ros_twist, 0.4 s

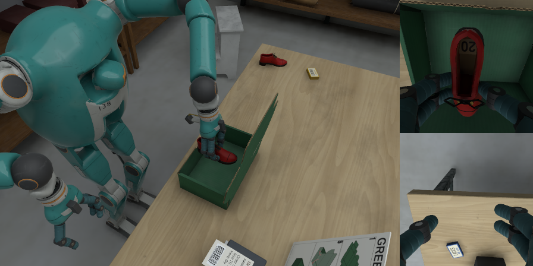R 363 -397 970, 16 1 -99, -9 100 0, 72, tips 0 -45 146, 12 43 147, -12 43 147. L 549 -7 942, 20 0 -98, 3 100 0, 27, tips 0 22 145, 12 -21 146, -12 -23 147. Base. Camera 769 -534 1674, -31 58 -75, 89 45 -1

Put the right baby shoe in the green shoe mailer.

right_twist: {linear: {x: 0.000, y: 0.000, z: 0.000}, angular: {x: 0.00, y: 0.00, z: 0.00}}
right_gripper: {position: 0.072}
right_thumb: {thumb_x: 0.000, thumb_y: 0.000, thumb_z: 0.000}
right_index: {index_x: 0.000, index_y: 0.000, index_z: 0.000}
right_middle: {middle_x: 0.000, middle_y: 0.000, middle_z: 0.000}
left_twist: {linear: {x: -0.002, y: 0.001, z: -0.139}, angular: {x: 0.00, y: 0.00, z: 0.00}}
left_gripper: {position: 0.013}
left_thumb: {thumb_x: 0.000, thumb_y: 0.000, thumb_z: 0.000}
left_index: {index_x: 0.000, index_y: 0.000, index_z: 0.000}
left_middle: {middle_x: 0.000, middle_y: 0.000, middle_z: 0.000}
cmd_vel: {linear: {x: 0.000, y: 0.000}, angular: {z: 0.000}}
